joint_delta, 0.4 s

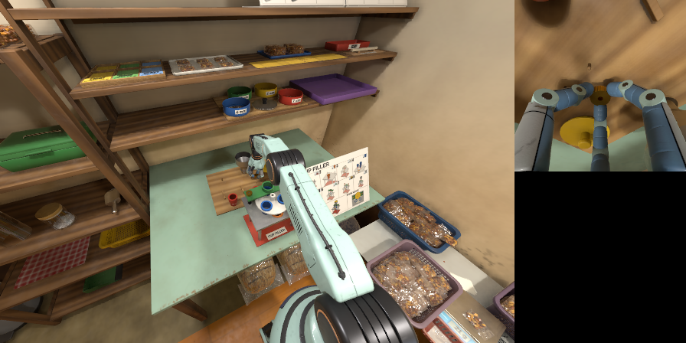R joints 9 72 40 2 59 -25, 703 -116 848, 8 0 -100, 96 26 8, 21, tips 0 -18 146, 16 9 146, -16 10 146. Torso joints 320. Base. Head -24 44. Camera 43 176 1576, 65 -30 -70, -41 -91 0

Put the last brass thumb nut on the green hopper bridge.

R519383652520500311485t500510496i487493493m513492493 E501500
